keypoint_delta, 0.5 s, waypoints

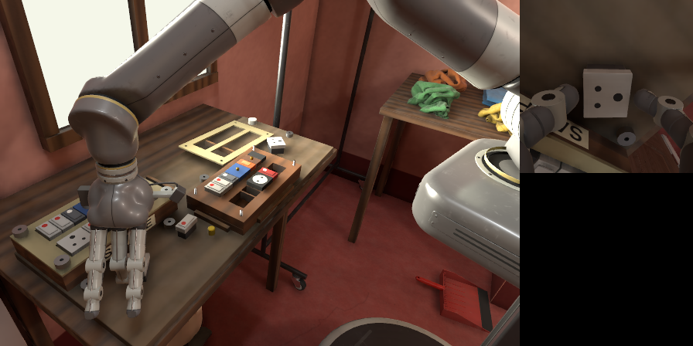R -201 505 439, 1 100 -9, 8 -9 -99, 53, tips 0 -39 176, 30 123 159, 0 37 178, -30 123 159. Camera 566, 4 57 82, 100 -7 0

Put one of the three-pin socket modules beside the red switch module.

R501504500500499492498500506t500504500i500503497m500496500r500502498
